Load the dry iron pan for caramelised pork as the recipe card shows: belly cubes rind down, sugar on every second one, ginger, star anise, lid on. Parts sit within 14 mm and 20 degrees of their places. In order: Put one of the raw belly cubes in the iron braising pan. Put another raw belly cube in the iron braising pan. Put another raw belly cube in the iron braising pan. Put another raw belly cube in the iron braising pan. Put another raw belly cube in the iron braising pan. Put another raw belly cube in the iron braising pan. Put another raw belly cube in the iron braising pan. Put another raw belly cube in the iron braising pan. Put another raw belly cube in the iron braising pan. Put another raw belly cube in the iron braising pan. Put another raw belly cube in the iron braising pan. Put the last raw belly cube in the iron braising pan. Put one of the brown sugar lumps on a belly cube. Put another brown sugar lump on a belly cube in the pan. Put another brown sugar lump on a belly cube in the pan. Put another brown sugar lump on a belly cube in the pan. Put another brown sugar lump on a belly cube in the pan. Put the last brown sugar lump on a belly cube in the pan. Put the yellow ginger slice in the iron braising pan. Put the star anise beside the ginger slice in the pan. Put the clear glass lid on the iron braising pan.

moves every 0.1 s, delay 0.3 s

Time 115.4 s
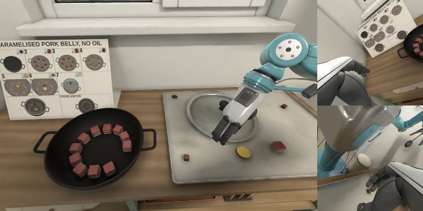C542 R552580311501600501416501446039t515519624i521574626m504574625e626538285 L399543253500600500544500410096t515512623i521394624m504394625e375546192 E474542

R560505509501518495500e505492466
R554507509501517496500
R545510507500514496500
R532512505500510497500
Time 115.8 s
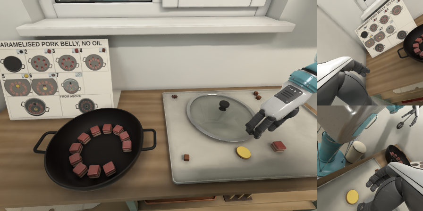C542 R578581315508600502405508471039t515519624i521574626m504574625e632532264 L399543253500600500544500410096t515512623i521394624m504394625e375546192 E474542

R519513503500506498500
R509510502
R503505501500501499500
hold
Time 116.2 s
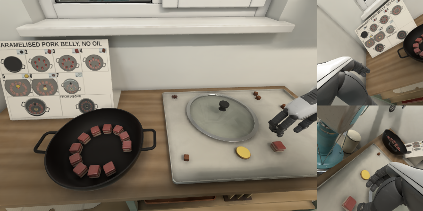C542 R598585318513599501401513492039t515519624i521574626m504574625e633530256 L398543253500600500544500410096t515512623i521394624m504394625e375546192 E474542

hold
hold
R499507499
R499514499
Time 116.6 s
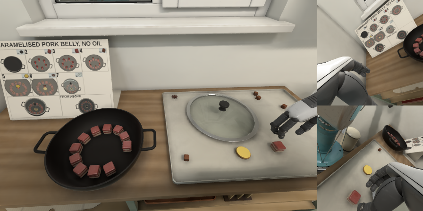C542 R600588319514599500401514494039t515519624i521574626m504574625e633530256 L398543253500600500544500410096t515512623i521394624m504394625e375546192 E474542

R499522498
R499527498
R500526498
R500521499t501503500i500497500m500497500
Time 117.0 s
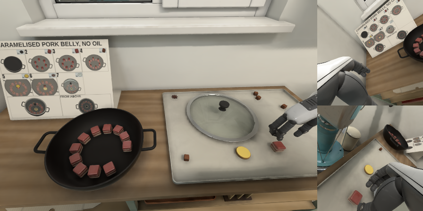C542 R600590319514599500401514494039t515519624i521574626m504574625e633531256 L398543253500600500544500410096t515512623i521394624m504394625e375546192 E474542

R500515499t501506500i500494500m500495500
R500511500
Rt500505500i500494500m500495500
Rt500504500i500494500m500495500
